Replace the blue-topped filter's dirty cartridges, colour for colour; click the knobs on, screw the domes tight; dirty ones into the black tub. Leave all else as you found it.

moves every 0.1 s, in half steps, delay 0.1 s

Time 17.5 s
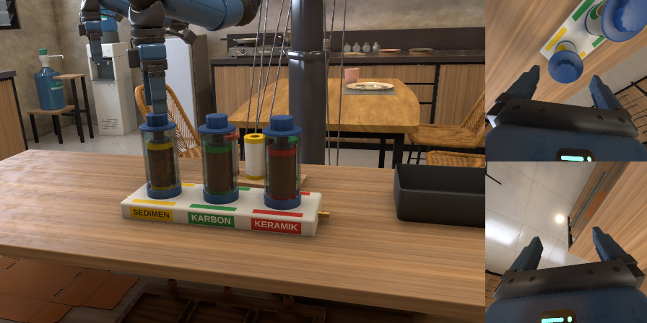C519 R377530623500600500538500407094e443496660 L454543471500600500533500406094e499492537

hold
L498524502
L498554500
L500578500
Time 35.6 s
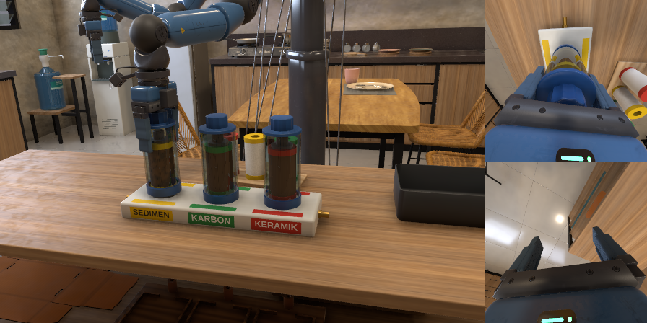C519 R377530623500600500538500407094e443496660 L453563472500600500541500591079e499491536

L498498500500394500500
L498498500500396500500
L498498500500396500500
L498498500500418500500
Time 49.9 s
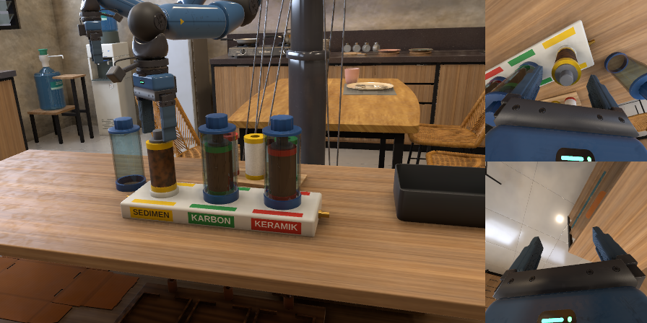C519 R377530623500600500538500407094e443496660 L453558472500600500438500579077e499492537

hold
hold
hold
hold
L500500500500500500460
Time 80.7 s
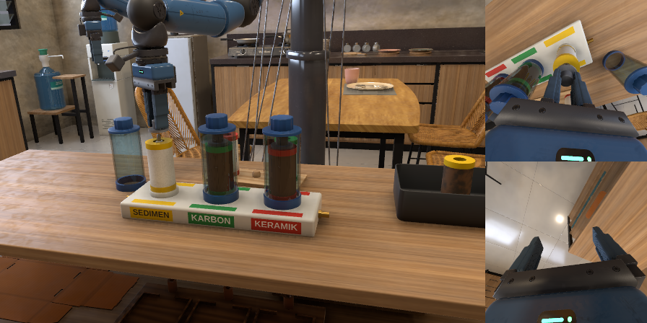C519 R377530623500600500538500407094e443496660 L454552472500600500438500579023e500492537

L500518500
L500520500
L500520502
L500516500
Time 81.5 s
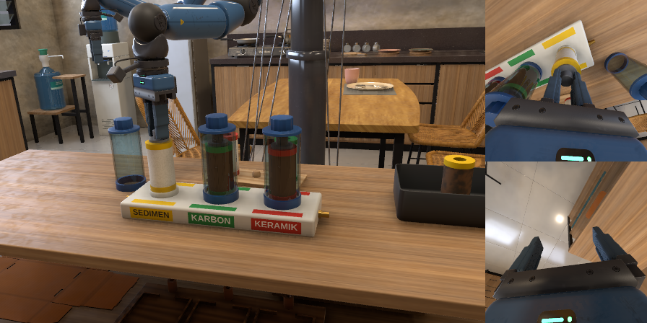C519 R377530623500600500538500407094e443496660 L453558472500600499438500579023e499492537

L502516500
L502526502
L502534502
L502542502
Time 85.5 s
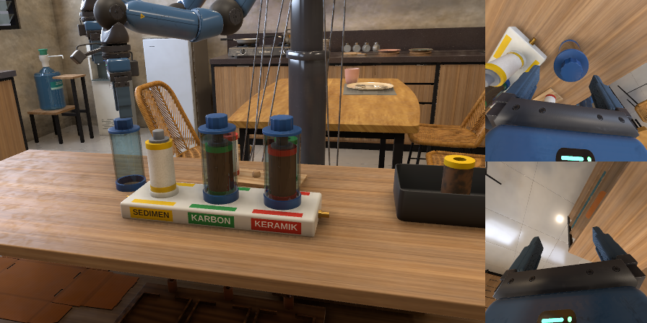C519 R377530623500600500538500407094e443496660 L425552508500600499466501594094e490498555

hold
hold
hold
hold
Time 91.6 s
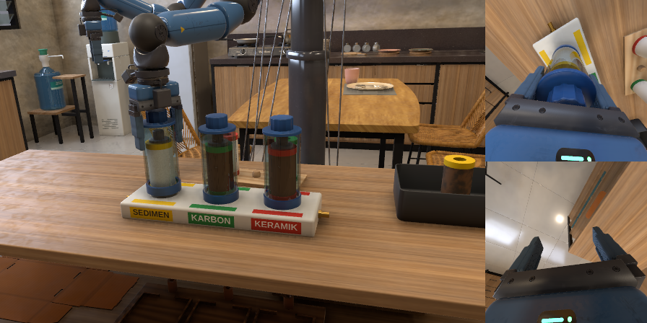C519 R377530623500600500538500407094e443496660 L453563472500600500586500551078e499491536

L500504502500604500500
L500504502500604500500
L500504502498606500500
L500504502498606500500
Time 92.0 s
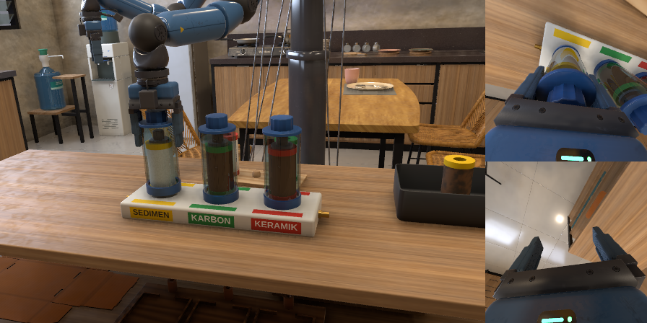C519 R377530623500600500538500407094e443496660 L453563472500600500597500475078e498490536

L500504502498604500500
L500504502498602500500
L502504502500604500500
L502504502500604500500
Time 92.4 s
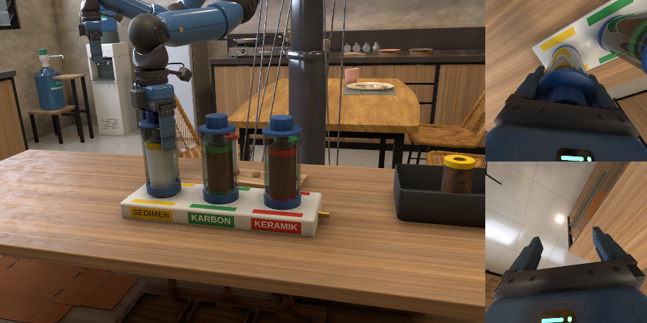C519 R377530623500600500538500407094e443496660 L453563472500600500551500414078e498490536

L502504502500604500500
L502504502500604500500
L502504502500604502500
L502504502500604502500
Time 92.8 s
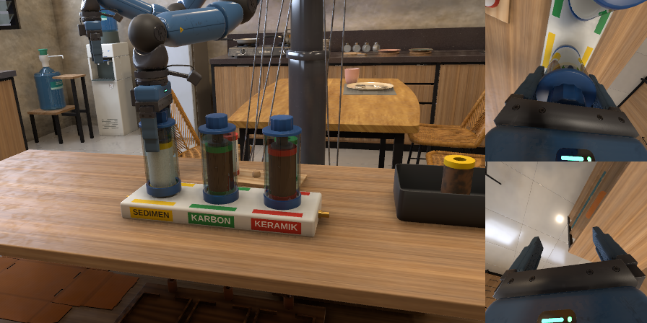C519 R377530623500600500538500407094e443496660 L453563472500600500476500403078e498490536

L502504502500604502500
L500502502500604500500
L500502502500604500500
L502502502500604500500
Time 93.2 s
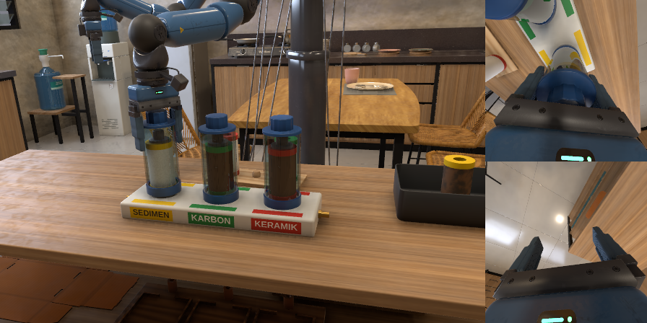C519 R377530623500600500538500407094e443496660 L453563472500600500414500448078e498491536

L502500502500604500500
L502500502502604500500
L502500502502596500500
L502500502502558500500
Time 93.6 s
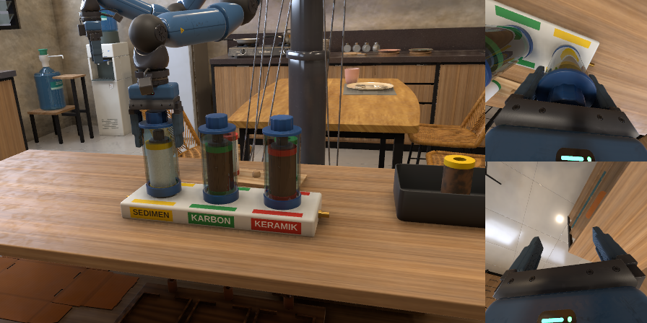C519 R377530623500600500538500407094e443496660 L453563472500600500403500524078e499491536

L500500502502520500500
hold
hold
L502500502502500500512
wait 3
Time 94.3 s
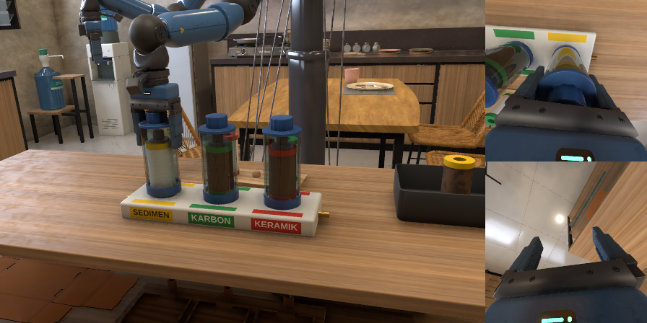C519 R377530623500600500538500407094e443496660 L453563472500600500408500540078e499491536

hold
L500498500500500500500
L498498498500494500500
L498500500500456500500
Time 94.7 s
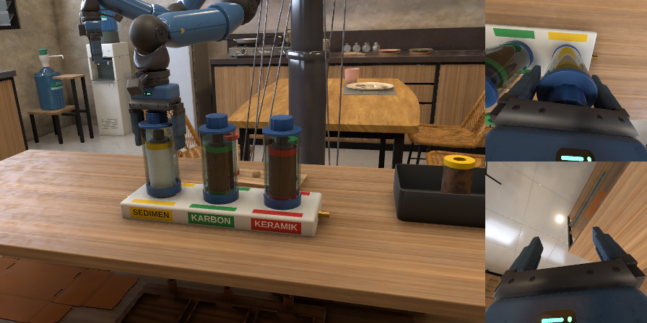C519 R377530623500600500538500407094e443496660 L454563472500600500408500540090e499491536

L500498500500414500500
L500498500500398500500
L500498500500396500500
L502500500500394500500
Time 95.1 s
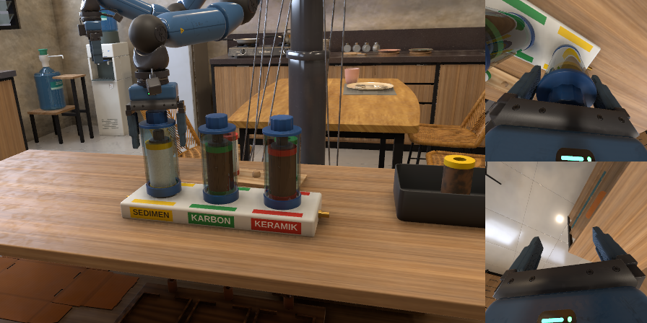C519 R377530623500600500538500407094e443496660 L453563472500600500401500488090e499491536

L502500500500394500500
L500500502500394500500
L500500502500394500500
L500498500500394500500
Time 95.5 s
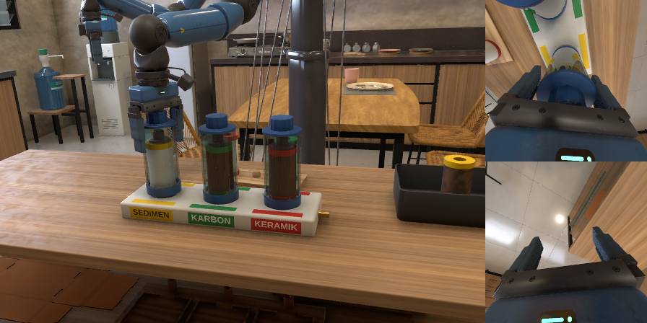C519 R377530623500600500538500407094e443496660 L453563472500600500440500420090e499491536

L500498500500394500500
L500500500500394500500
L500500500500394500500
L500498500500396500500
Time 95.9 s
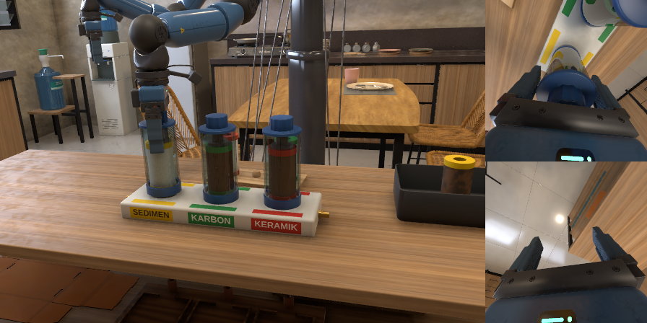C519 R377530623500600500538500407094e443496660 L453563472500600500517500401090e499491536

L500498500500394500500
L500500502500394500500
L500500502500394500500
L500500500500394500500
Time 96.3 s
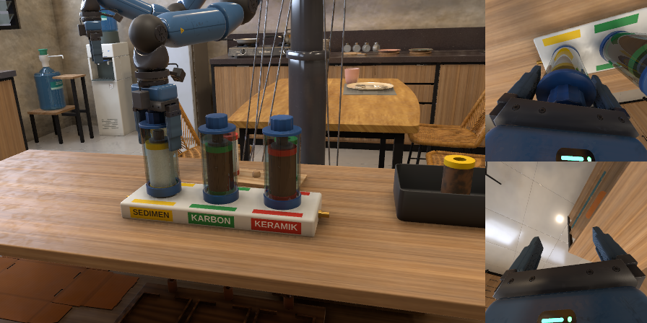C519 R377530623500600500538500407094e443496660 L453563472500600500583500444090e499491536

L502498500500394500500
L502498500500394500500
L500500500500394500500
L500500500500394500500
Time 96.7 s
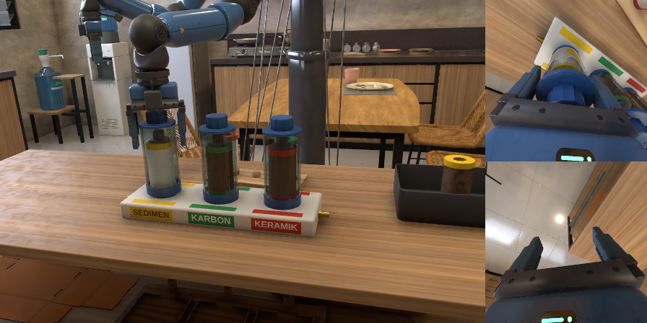C519 R377530623500600500538500407094e443496660 L453563472500600500598500521090e499491536

L500500500500402500500
L500500500500440500500
L500498500500478500500
hold
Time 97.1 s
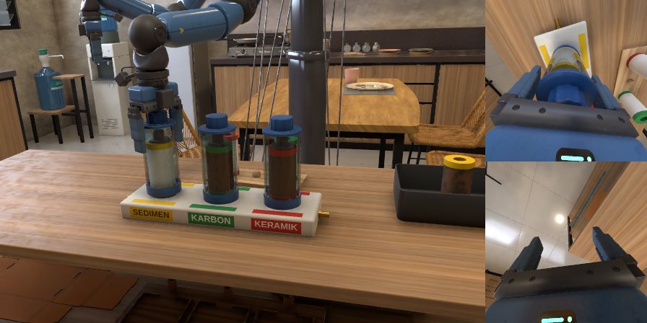C519 R377530623500600500538500407094e443496660 L453563472500600500565500576090e498490536

hold
L500500502500502500460
L500500502500502500460
L500500500500500500460
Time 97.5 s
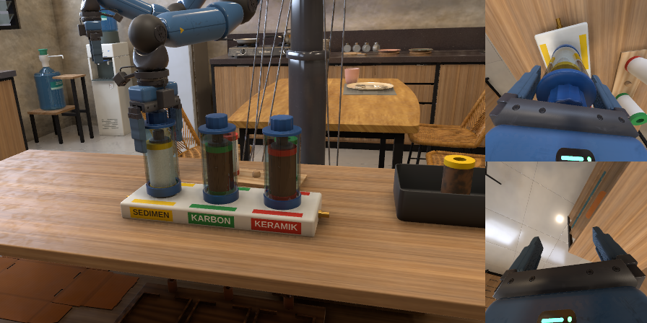C519 R377530623500600500538500407094e443496660 L453563472500600500563500577090e498491536

hold
L502498500500500500460
L502498500500500500490
L502498500500508500490
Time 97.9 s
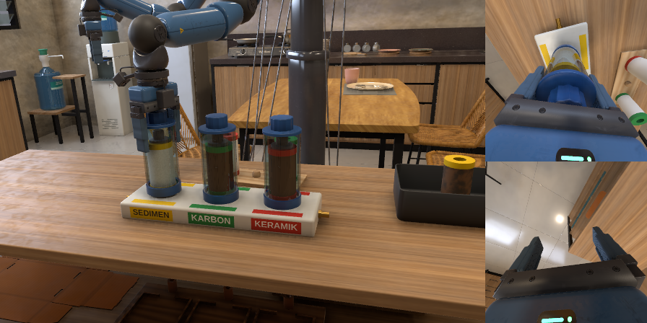C519 R377530623500600500538500407094e443496660 L453563472500600500563500577079e498491536

L500498502500544500490
L500498500500584500500
L500498500500602500500
L502498500500606502500
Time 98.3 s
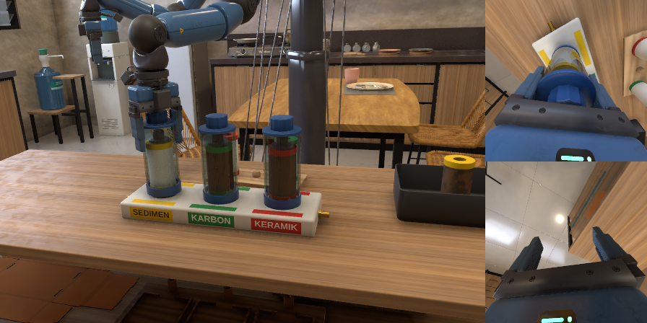C519 R377530623500600500538500407094e443496660 L453563472500600500585500553078e498491536

L500498500500606502500
L500498500500606502500
L500500502500606502500
L500500502500606500500
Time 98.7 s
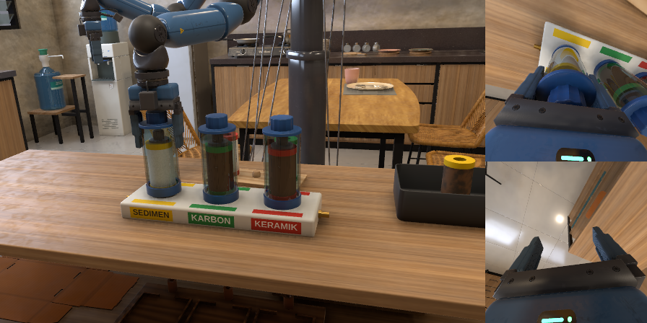C519 R377530623500600500538500407094e443496660 L453563472500600500597500475078e499491536

L500500502500606500500
L500500502500606500500
L500500502502606500500
L500500502502606500500
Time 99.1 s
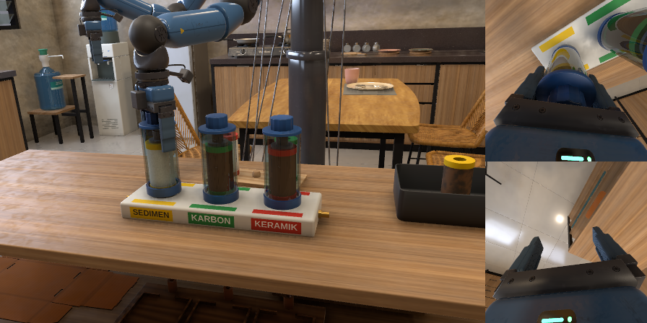C519 R377530623500600500538500407094e443496660 L453564472500600500549500413078e499491536

L500500502502606500500
L500500502502606500500
L500498502502606500500
L500498502500606500500
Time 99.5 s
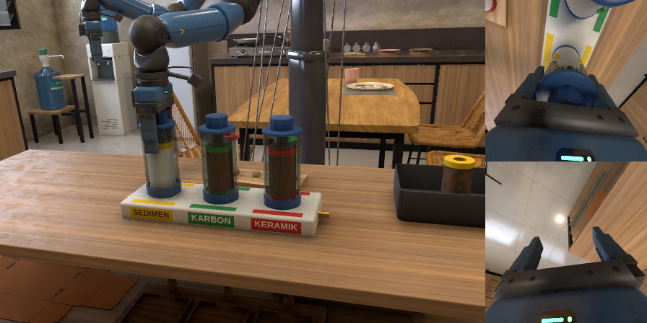C519 R377530623500600500538500407094e443496660 L453564472500600500471500404078e499491536

L500498502500606500500
L500498502500606500500
L500498502500606498500
L502498502500606498500
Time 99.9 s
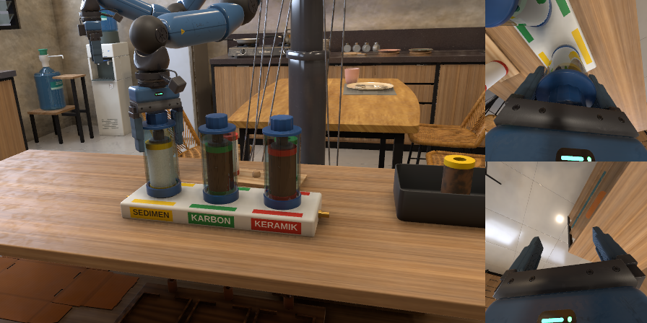C519 R377530623500600500538500407094e443496660 L453564472500600500411500455078e499491536

L502498502500604498500
L502498502500598498500
L502498502500562498500
hold
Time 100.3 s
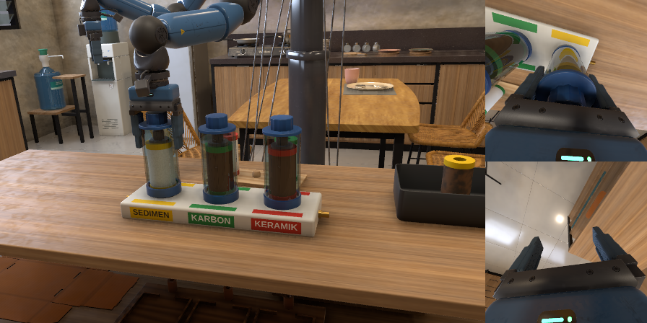C519 R377530623500600500538500407094e443496660 L453564472500600500405500531078e499491536

hold
hold
L502498502500500498512
hold
hold
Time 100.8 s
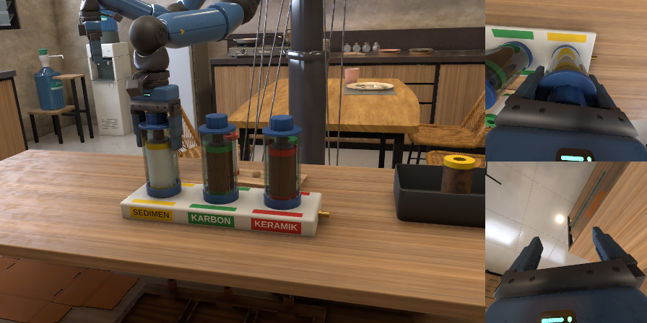C519 R377530623500600500538500407094e443496660 L453564472500600500408500540078e499491536

hold
L500500500500476500500
L498500500500434500500
L500500500500404500500
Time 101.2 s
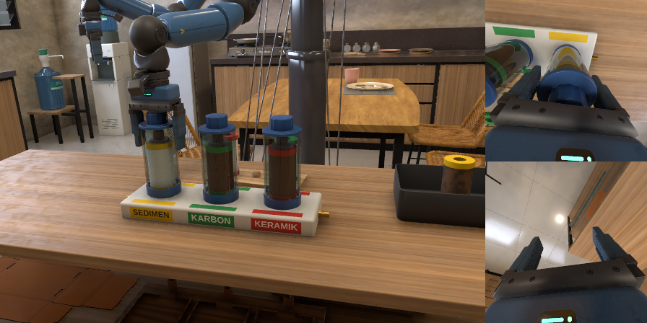C519 R377530623500600500538500407094e443496660 L454564472500600500406500533090e499491536

L500498500500394500500
L500498500500394500500
L500498500500394500500
L500500500500394500500
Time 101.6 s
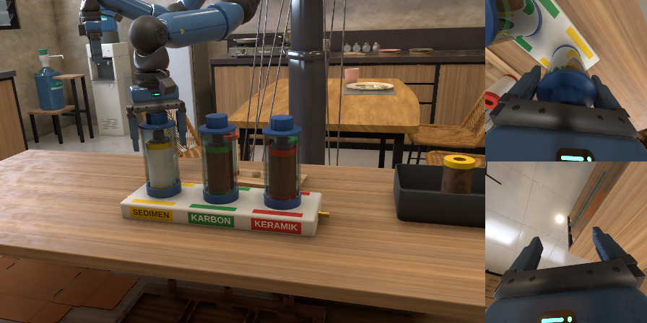C519 R377530623500600500538500407094e443496660 L453564472500600500409500459090e499491536

L500500500500394500500
L500500500500396500500
L502498502500394500500
L502498502500394500500
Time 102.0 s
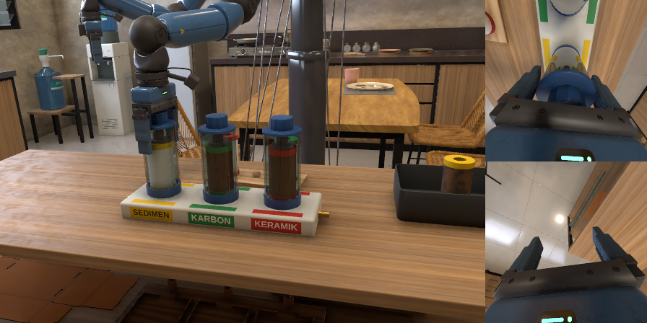C519 R377530623500600500538500407094e443496660 L453564472500600500467500406090e499491536

L500500500500394500500
L500500500500394500500
L500498500500394500500
L500500500500394500500
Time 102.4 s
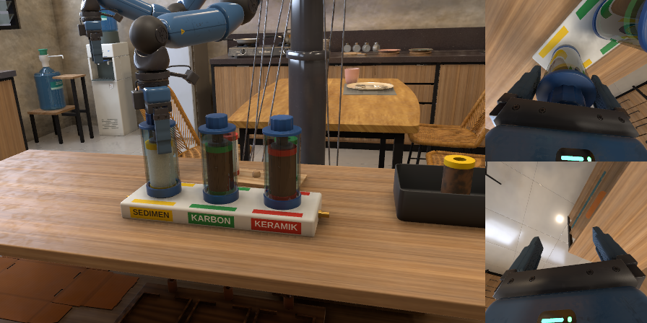C519 R377530623500600500538500407094e443496660 L453564472500600500545500411090e499491536

L500500500500396500500
L500498502500396500500
L500498502500394500500
L500500500500394500500
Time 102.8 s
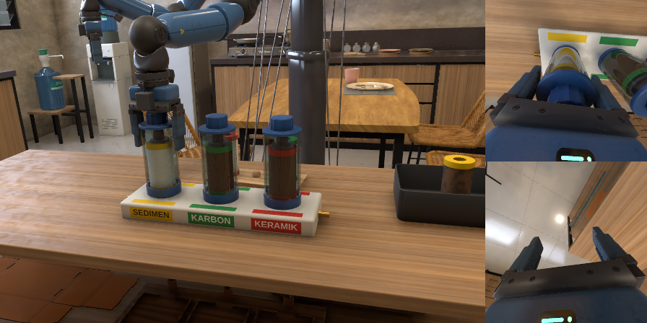C519 R377530623500600500538500407094e443496660 L453564472500600500595500470090e499491536

L500500500500394500500
L502500500500394500500
L502500500500394500500
L500498500500418502500
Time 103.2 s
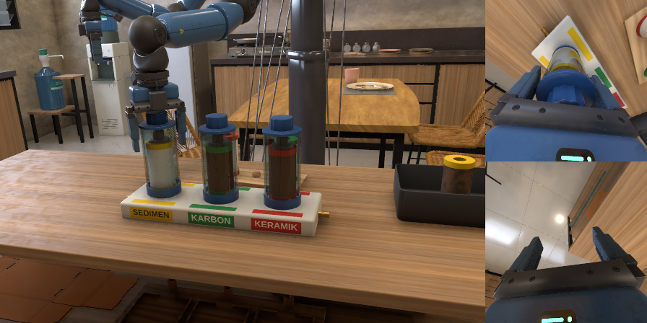C519 R377530623500600500538500407094e443496660 L453564472500600500587500549090e498491536

L500498500500460502500
hold
hold
hold
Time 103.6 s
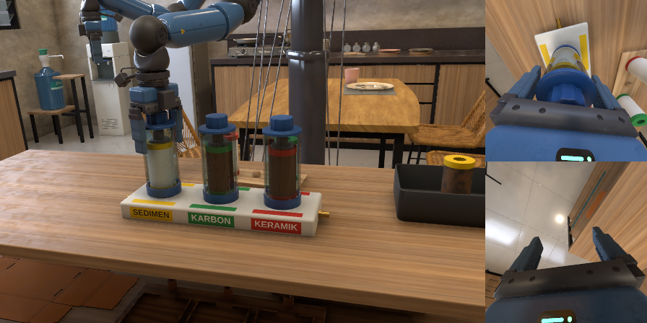C519 R377530623500600500538500407094e443496660 L453564472500600500563500577090e499491536

L500500500500500500460
L500500502500500500460
L500498502500500500460
L500498500500502500460
L502498502500502500460
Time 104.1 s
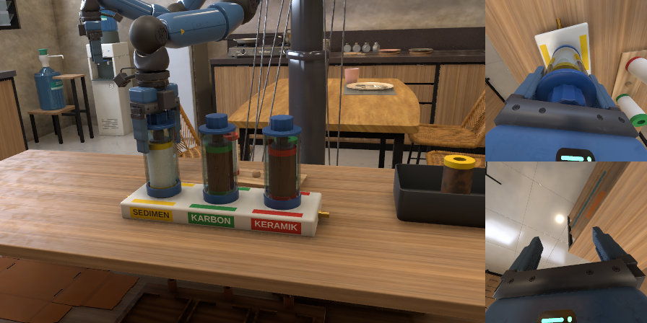C519 R377530623500600500538500407094e443496660 L453564472500600500563500577079e499491536

L502498502500500500490
L500498502500524500490
L500498502500566500490
L500500502500596500500
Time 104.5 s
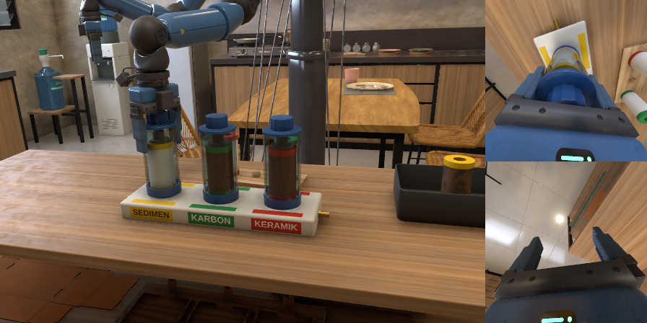C519 R377530623500600500538500407094e443496660 L453564472500600500574500567078e499491536

L502500502500604500500
L502500502500606500500
L502500502500606500500
L502500502500606500500
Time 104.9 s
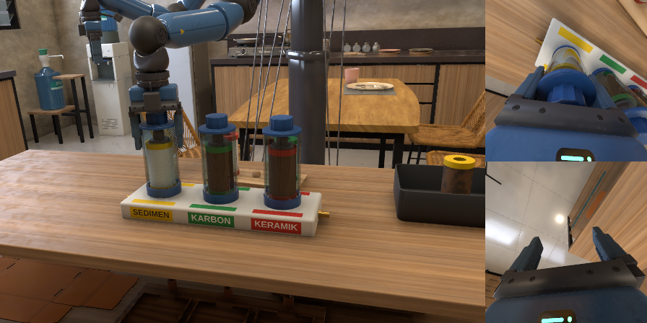C519 R377530623500600500538500407094e443496660 L453564472500600500600500495078e499491536

L500500502500606500500
L500500502500606500500
L500500502500606500500
L502500502500606500500
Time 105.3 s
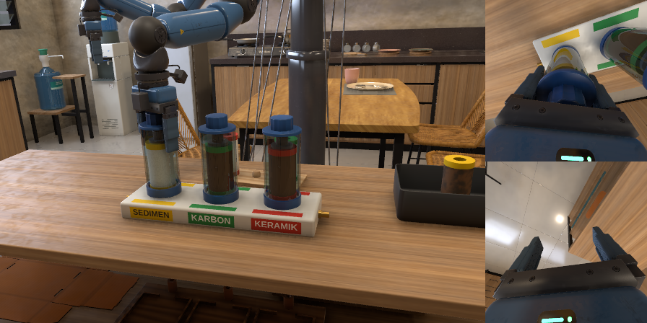C519 R377530623500600500538500407094e443496660 L453564472500600500565500424078e498490536

L502500502500606500500
L502500502500606500500
L502500502500606500500
L500500502500606500500
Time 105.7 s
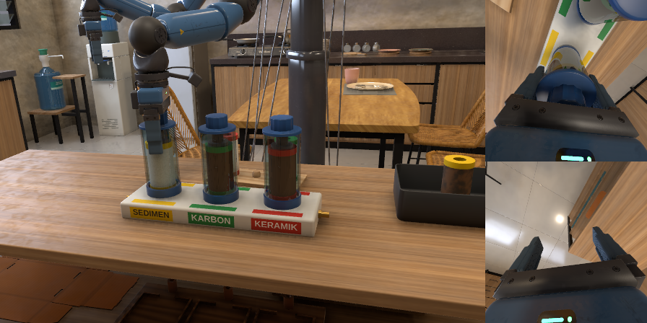C519 R377530623500600500538500407094e443496660 L453564472500600500490500401078e498491536

L500500502500604500500
L500498502500606500500
L502498502500606500500
L502498502500606500500
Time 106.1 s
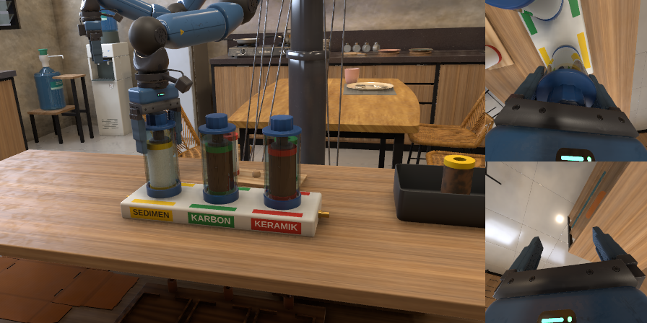C519 R377530623500600500538500407094e443496660 L453564472500600500421500438078e498491536

L502498502500606500500
L500498502500606500500
L500498502500606500500
L500498502500582500500
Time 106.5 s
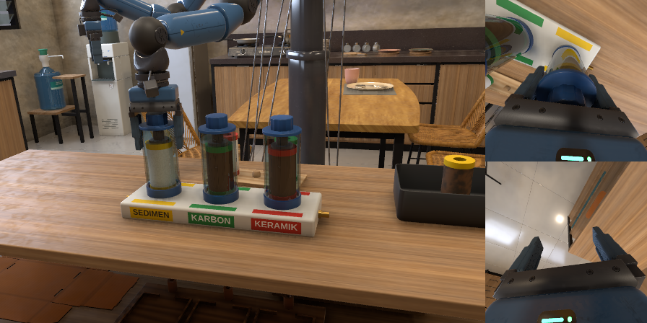C519 R377530623500600500538500407094e443496660 L453564472500600500401500514078e499491536

L500498502500540500500
hold
hold
L502498502500500500512
hold
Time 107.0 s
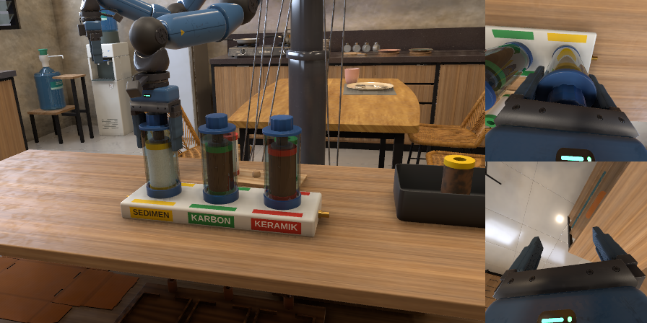C519 R377530623500600500538500407094e443496660 L453564472500600500408500540078e499491536

hold
hold
L500498500500492500500
L500500500500454500500
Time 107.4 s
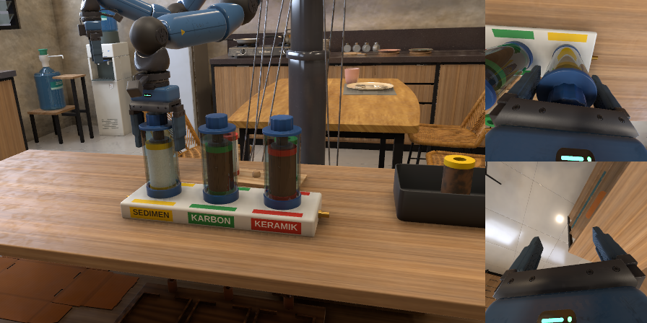C519 R377530623500600500538500407094e443496660 L454564472500600500408500540090e499491536

L500500498500416500500
L500500500500398500500
L500498500500394500500
L500498502500394500500
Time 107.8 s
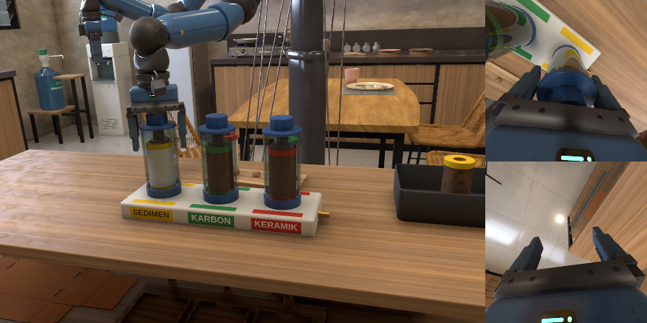C519 R377530623500600500538500407094e443496660 L453564472500600500402500478090e499491536

L500498500500394500500
L500500500500394500500
L500500500500394500500
L500500500500394500500
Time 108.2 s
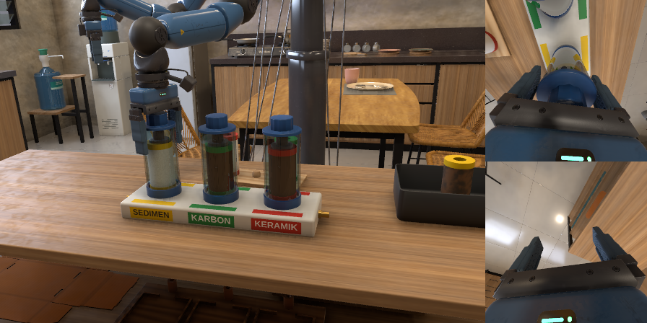C519 R377530623500600500538500407094e443496660 L453564472500600500448500414090e498491536

L500498500500394500500
L500498500500394500500
L500498500500394500500
L500500500500394500500
